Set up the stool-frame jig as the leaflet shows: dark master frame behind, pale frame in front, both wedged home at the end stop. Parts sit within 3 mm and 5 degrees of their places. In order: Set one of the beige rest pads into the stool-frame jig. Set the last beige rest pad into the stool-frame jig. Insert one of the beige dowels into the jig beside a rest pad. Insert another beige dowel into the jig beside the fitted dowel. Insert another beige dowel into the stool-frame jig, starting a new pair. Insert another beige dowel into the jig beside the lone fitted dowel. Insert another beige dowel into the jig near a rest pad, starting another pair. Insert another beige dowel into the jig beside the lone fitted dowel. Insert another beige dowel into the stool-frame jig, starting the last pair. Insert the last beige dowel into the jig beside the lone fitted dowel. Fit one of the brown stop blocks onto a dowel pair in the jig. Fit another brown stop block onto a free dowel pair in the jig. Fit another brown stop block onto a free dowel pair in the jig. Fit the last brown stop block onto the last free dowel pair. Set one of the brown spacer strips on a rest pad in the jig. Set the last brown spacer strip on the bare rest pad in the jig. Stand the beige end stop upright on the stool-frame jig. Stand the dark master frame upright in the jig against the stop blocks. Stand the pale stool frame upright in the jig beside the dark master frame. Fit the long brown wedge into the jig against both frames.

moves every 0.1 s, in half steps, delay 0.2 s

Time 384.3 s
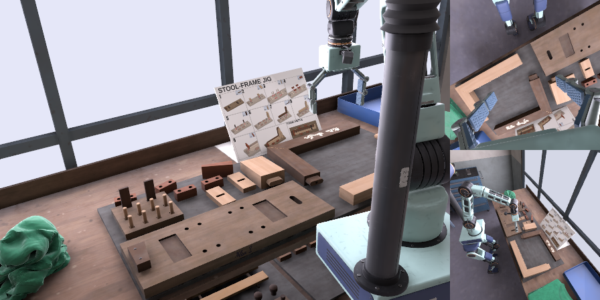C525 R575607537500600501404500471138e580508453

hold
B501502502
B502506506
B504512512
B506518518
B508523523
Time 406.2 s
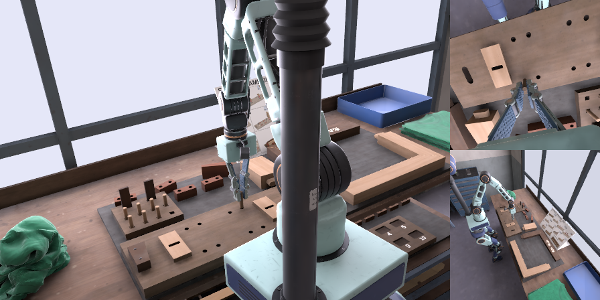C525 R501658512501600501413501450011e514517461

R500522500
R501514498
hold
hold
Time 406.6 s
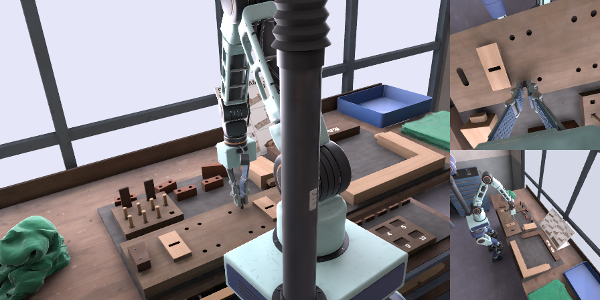C525 R501663512501600501413501450011e512520465

R500504500500500500510
hold
hold
hold
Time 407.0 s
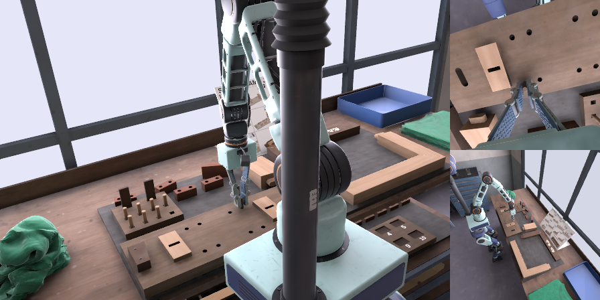C525 R501663512501600501413501450014e513520465

R500488500
R500468500
R496454499500500500507
R487452500
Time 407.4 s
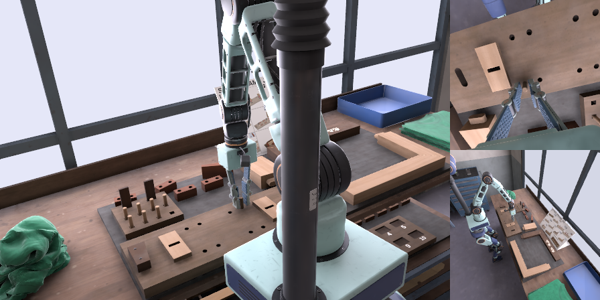C525 R501663512501600501413501450021e513519464

R464464499
R434484498
R409498497
R393502498
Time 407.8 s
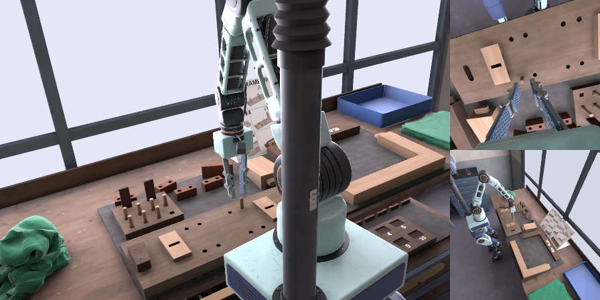C525 R498653511501600501413501450028e514515458

R384502496
R381502493500500503500
R383502494e443524497
R384502496
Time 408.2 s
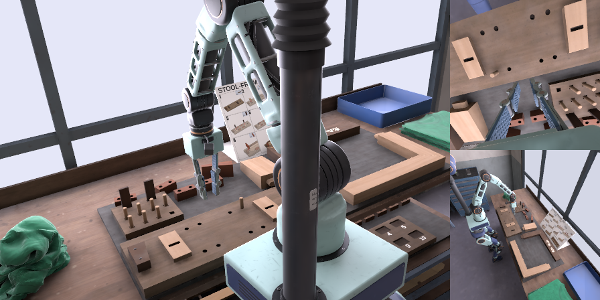C525 R475653510501600501413501450028e504519458

R390502495500500503500
R404502496
R424506497
R457518498
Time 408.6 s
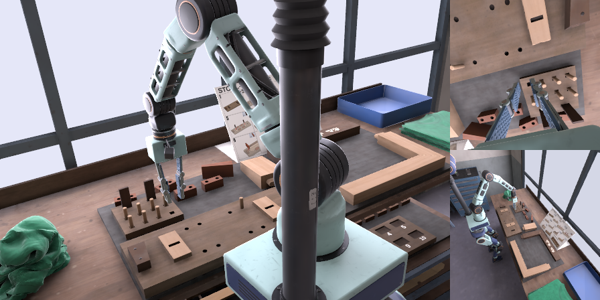C525 R450654509500600501413500450028e491525457

R480520499
hold
hold
hold
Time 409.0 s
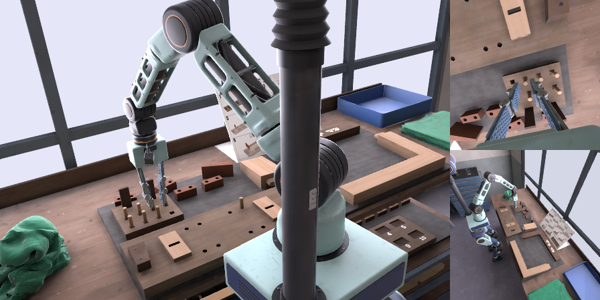C525 R440656508500600500413500450028e485530458

hold
hold
R500516500500502500500
R502532501
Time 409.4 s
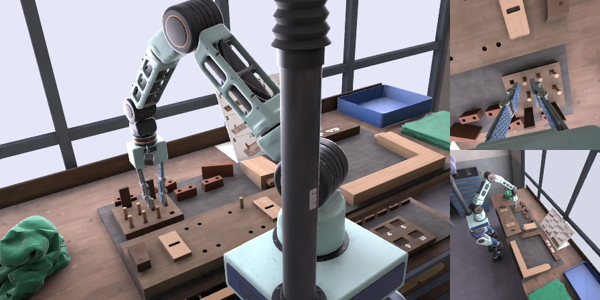C525 R439657508499600501413500450028e485530458

R502540501
R500534500
R500518500
R500506500
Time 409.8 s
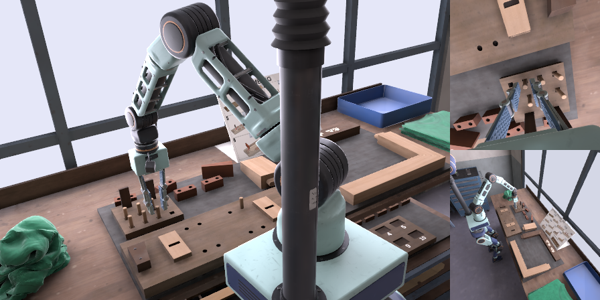C525 R439663508499600501413500451028e483533460

R500500500
R500500500500500500472
hold
hold
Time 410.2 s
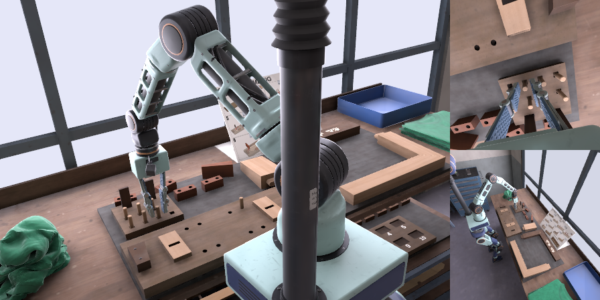C525 R439665508499600501413500451028e483534461

hold
hold
hold
hold
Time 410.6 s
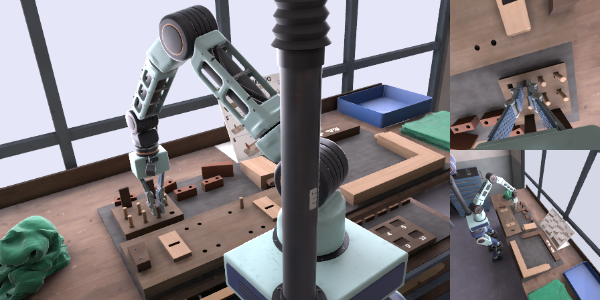C525 R439665508499600501413500451011e483534461

hold
R500478500
R503458500
R521454499
R544464497
R575476497
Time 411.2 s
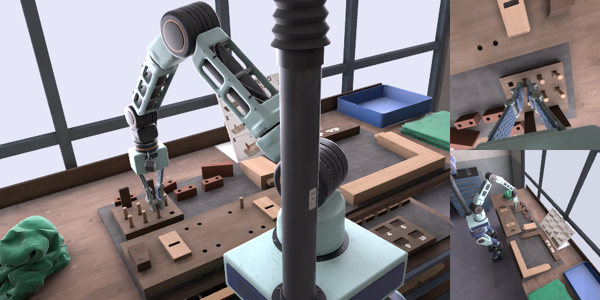C525 R439660508499600501413500451011e484532460

R603486497
R618490496
R622490494
R622488494
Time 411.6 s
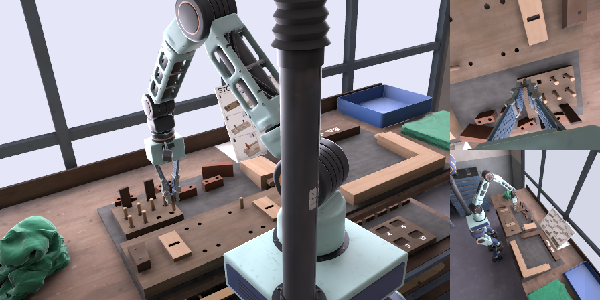C525 R455654508499600501413499451011e494523457

R616490494498498499500
R595494495
R567498498
R540508499
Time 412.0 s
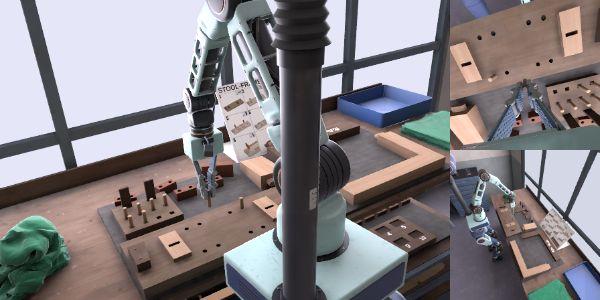C525 R481652507498600501413499450011e508516455

R526518500500500497500
R514520499
R506514499
hold
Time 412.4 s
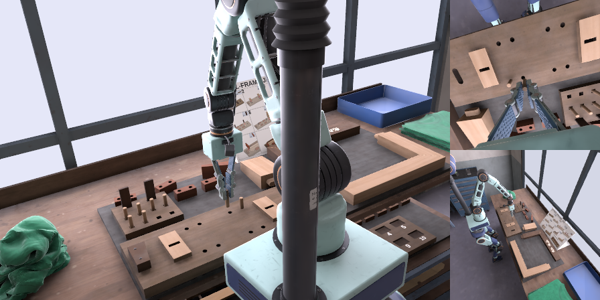C525 R492654507499600501413500450011e512515456

R500502500
hold
hold
hold
R500510503
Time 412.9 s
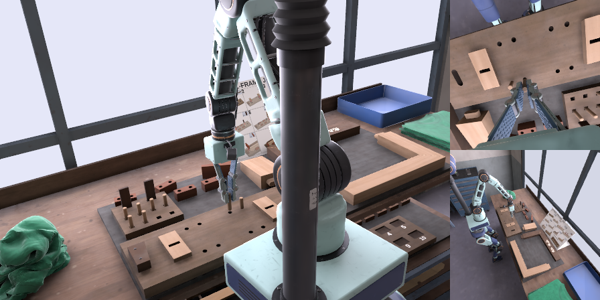C525 R493656507500600501413500450011e512515457

R500520503
R500524500
R500522500
R500528500503502500500
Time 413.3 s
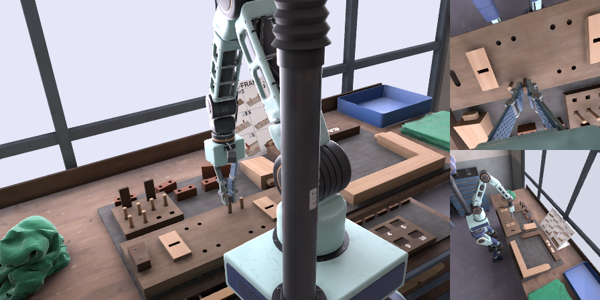C525 R493658507500600500413500450011e511517459

R500528500
R500516500
hold
hold
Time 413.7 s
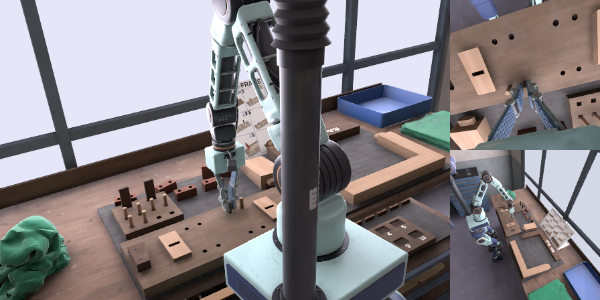C525 R493663507500600502413501451011e509519462

R500506500498500499510
hold
hold
hold
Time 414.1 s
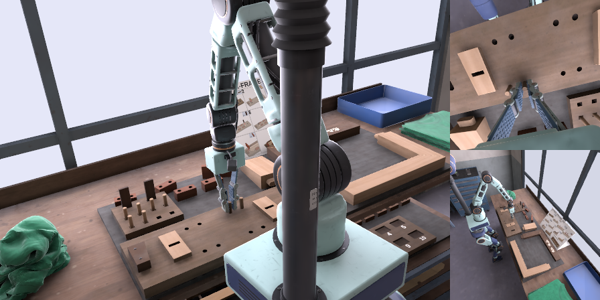C525 R493664507500600501413501451018e509519462

R500488500
R500470500
R496454499500500500507
R487452500
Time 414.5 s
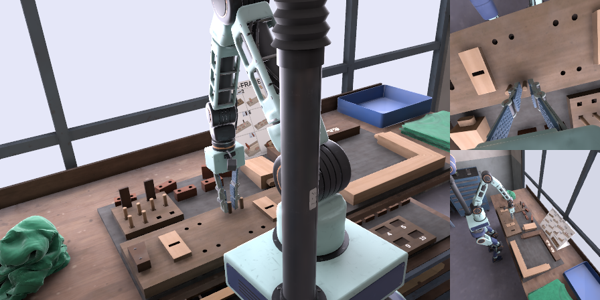C525 R493662507500600501413501451021e509519462

R464464499
R434482498
R409496495
R391502493
